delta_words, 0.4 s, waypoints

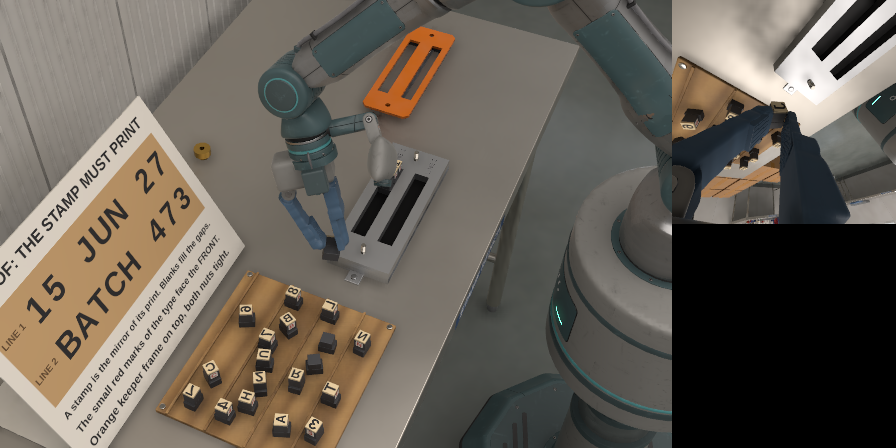R 3 1033 867, 24 91 -34, 97 -24 4, 16. Base. Camera 1129, 0 76 66, 100 0 0

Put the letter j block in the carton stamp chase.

R left 1 up 1 away 3 tipaway 2 close 3 B500500500
